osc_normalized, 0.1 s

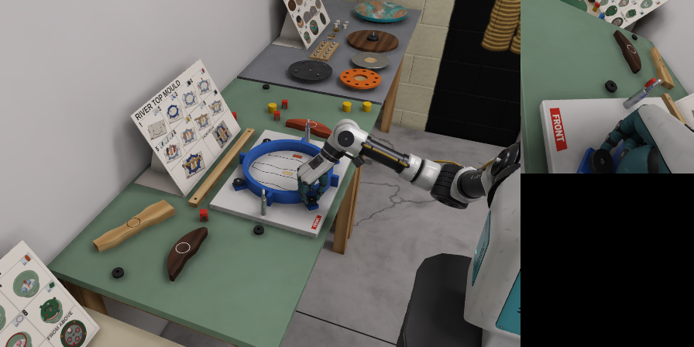R 481 -383 51, 0 1 -100, 70 71 0, 13, tips 14 27 125, 17 65 126, 7 45 70, -10 42 61, -21 41 56. Base. Camera 203 648 970, 31 -72 -61, -92 -39 -1

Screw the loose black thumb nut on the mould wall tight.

[0.000, 0.000, 0.000, 0.000, 0.000, 0.000, 1.00, -0.014, -0.097, 0.025, -0.017, 0.090, 0.024, 0.000, 0.000, 0.000, 0.000, 0.000, 0.000, 0.000, 0.000, 0.000, 0.000, 0.000, 0.000]
